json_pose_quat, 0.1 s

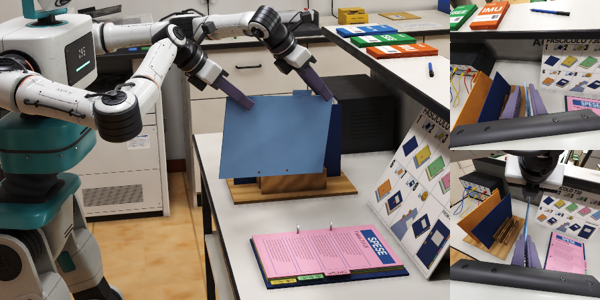R 541 27 305, 62 40 -67, 52 -85 -3, 4. L 724 140 298, 53 35 -77, 52 -86 -3, 24. Base. Camera 745 -1694 786, -14 93 -33, 99 14 -4
{"right": {"position": [0.541, 0.027, 0.305], "rotation": [0.124, -0.883, -0.240, -0.384], "gripper": 0.004}, "left": {"position": [0.724, 0.140, 0.298], "rotation": [0.107, -0.908, -0.247, -0.322], "gripper": 0.024}, "base": [0.000, 0.000, 0.000]}

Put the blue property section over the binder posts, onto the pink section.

{"right": {"rotation": [0.125, -0.882, -0.239, -0.387], "gripper": 0.000}, "left": {"position": [0.711, 0.144, 0.332], "rotation": [0.109, -0.902, -0.247, -0.337]}}
